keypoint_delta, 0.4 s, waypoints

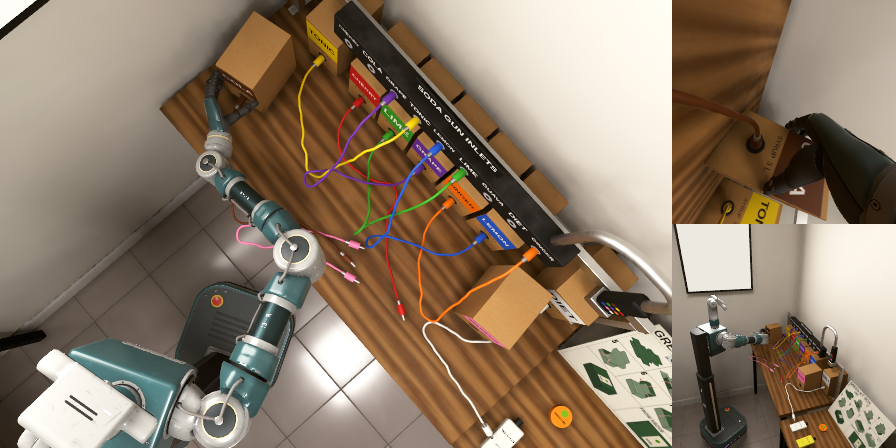R -234 1241 437, 63 27 73, -76 0 65, 91, tips 15 2 127, 21 108 123, 4 109 124, -12 110 119, -28 106 101. Base. Camera 1338, 1 100 9, 100 -1 0

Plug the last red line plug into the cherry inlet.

R507502503484498510520498483t500506501i500489503m500485501r500500500l500501500
